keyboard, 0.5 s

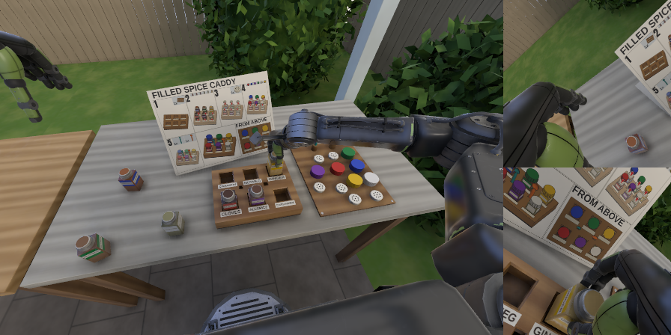R 79 469 435, 0 100 -1, -19 1 98, 38, tips 15 18 124, 23 71 126, 6 71 125, -10 43 56, -22 41 51. L -388 198 340, 0 100 0, 19 0 -98, 96, tips 15 12 123, 21 -106 124, 4 -106 125, -13 -107 122, -28 -104 102. Base. Head -11 50. Camera 571, 0 77 64, 100 0 0

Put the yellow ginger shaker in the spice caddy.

R> f28 s1 x15 thumb -2 0 0
